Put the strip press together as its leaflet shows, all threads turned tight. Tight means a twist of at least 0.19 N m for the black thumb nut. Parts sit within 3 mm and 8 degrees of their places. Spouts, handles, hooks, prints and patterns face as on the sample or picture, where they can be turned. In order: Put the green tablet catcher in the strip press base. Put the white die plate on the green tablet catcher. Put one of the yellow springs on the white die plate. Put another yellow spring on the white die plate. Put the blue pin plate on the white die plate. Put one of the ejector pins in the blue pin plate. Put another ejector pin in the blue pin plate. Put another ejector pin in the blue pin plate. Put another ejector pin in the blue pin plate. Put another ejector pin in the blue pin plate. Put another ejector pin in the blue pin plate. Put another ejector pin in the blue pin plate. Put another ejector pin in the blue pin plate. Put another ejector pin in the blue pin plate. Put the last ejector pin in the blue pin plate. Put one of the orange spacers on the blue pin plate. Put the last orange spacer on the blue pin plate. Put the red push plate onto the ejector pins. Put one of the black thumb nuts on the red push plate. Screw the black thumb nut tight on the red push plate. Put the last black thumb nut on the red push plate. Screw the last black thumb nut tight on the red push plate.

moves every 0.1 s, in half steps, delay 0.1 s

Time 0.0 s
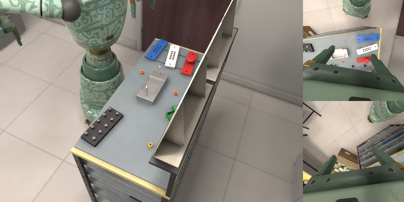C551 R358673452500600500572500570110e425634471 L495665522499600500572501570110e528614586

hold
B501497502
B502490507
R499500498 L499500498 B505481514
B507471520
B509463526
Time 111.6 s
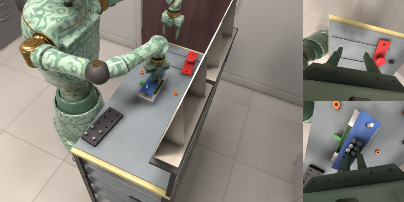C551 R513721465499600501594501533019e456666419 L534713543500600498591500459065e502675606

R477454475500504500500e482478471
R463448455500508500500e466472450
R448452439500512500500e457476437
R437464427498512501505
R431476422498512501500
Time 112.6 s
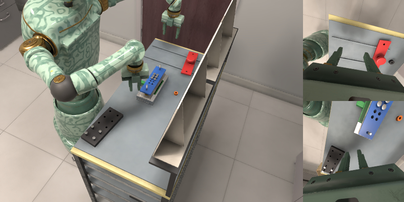C551 R487708432500600500599500516024e426660387 L534713543500600498591500459065e502675606

R430522420501512502500
R432526423500512500500
R434530422498512501500
R435536424498510501500
R438542429500510503500
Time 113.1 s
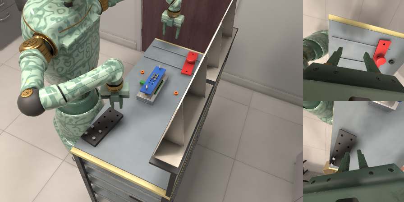C551 R469714410500600500600500505024e401666377 L534712543500600498591500459065e502675606

R442544433498512501500
R450542445500510500500
R461540457500508500500
R474530472
R484520482498504501500
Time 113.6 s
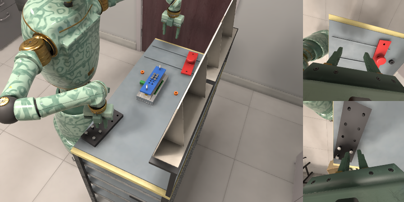C551 R456726395500600500600500496024e385672375 L534712543500600498591500459065e502675606

hold
hold
R498498501
hold
R500500500
R500508500
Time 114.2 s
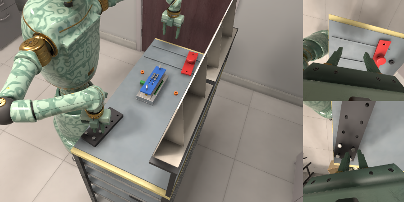C551 R454728393500600500600500495024e384672375 L534712543500600498591500459065e502675606

R498516501
R498520501
R500518500
R500512500
R498508501
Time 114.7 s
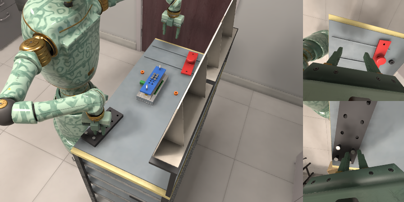C551 R455732393499600500600501495024e384673375 L534712543500600498591500459065e502675606

hold
R500500500
R500500500500500500486
hold
hold
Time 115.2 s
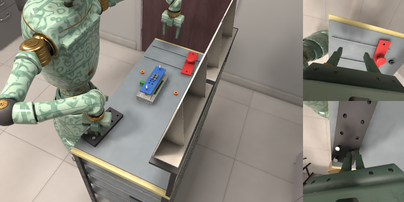C551 R455733393499600500600501495012e384674375 L534712543500600498591500459065e502675606

hold
R500498500500500500497
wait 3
R498484501
R498472504
R495472521
R497478540500502500500
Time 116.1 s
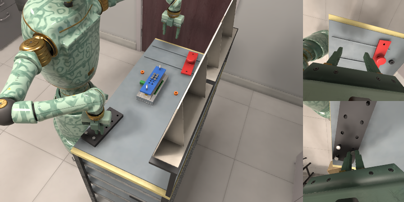C551 R454729394500600500600500495012e385672375 L534712543500600498591500459065e502675606

R509474563500504500500
R524466581500504500500
R539460588500506500500
R548460584503506500500
R557460579503506500500
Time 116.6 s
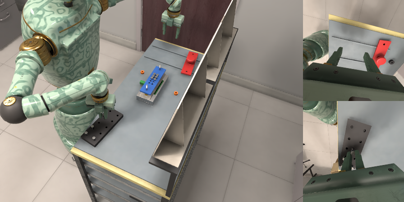C551 R460721413500600499600500491012e401669376 L534712543500600498591500459065e502675606

R562462576500506500500
R566464574500504500500
R570466573502504499500
R570472570502506499500
R572476569500506500500
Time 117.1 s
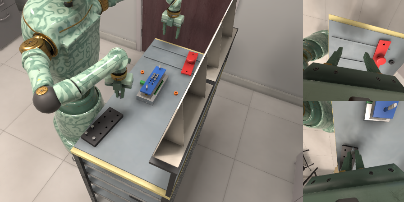C551 R478711434499600500599501486012e427663387 L534712543500600498591500459065e502675606

R576480571499504498500
R576486571500504497500
R575498569500506497500
R572508566500506497500
R561520557502504499500
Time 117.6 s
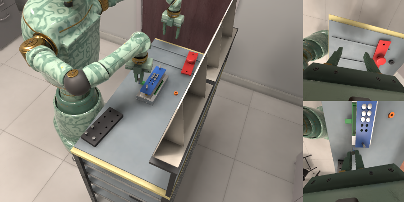C551 R498708453499600500598501481012e447661406 L534712543500600498591500459065e502675606

R546528546502504499500
R528526529
R515518514
R506510505
R501504502499500498500
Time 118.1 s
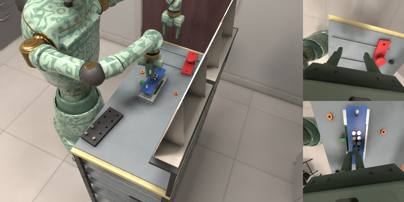C551 R507714463499600500598501479012e453664414 L534712543500600498591500459065e502675606

hold
hold
hold
hold
R500500500
R500504500502500499500
